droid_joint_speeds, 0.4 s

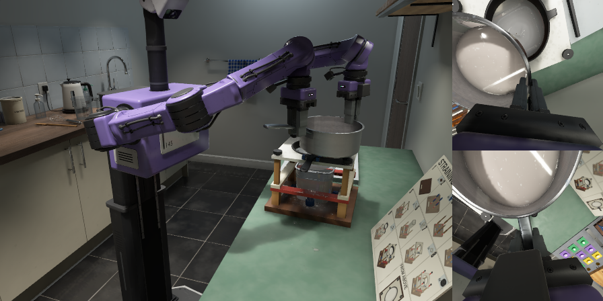R joints 105 0 104 62 42 139 127, 513 60 316, 3 0 -100, 90 -44 3, 23. L joints 123 31 66 59 -22 -121 39, 614 263 317, 2 -1 -100, 45 89 1, 10. Torso joints 765. Base. Camera 845 -824 578, -51 79 -32, 84 54 -2

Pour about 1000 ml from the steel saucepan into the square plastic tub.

[0.03, 0.60, -0.05, 0.49, 0.09, 0.07, -0.27, 1.00, 0.06, -0.31, -0.01, 0.04, 0.12, 0.12, 0.36, 1.00, -0.004, 0.000, 0.000, 0.000]
